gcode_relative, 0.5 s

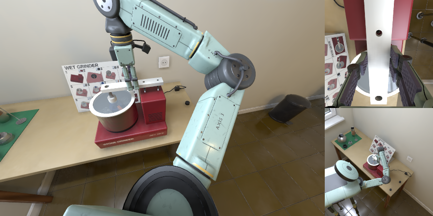R 601 187 1089, 1 -1 -100, -94 -35 0, 39. Base. Head 8 47. Camera 235 11 1346, 68 9 -73, 14 -99 0

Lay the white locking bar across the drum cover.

G91 G1 X1.7 Y0.0 Z-11.4 A0.0 B0.1 C0.5 S27.2
